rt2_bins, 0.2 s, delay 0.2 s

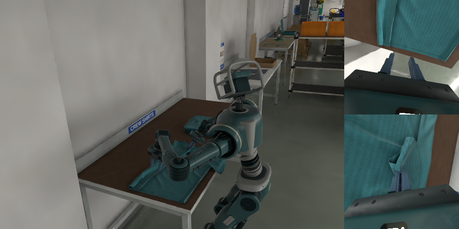R 419 -186 841, 46 45 -76, 69 36 63, 3. L 405 300 973, 26 0 -96, -96 3 -26, 40. Base. Camera -334 1490 1829, 43 -83 -37, -89 -44 -5

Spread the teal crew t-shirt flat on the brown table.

0 128 128 128 128 128 128 221 128 128 128 128 128 128 163 128 128 128
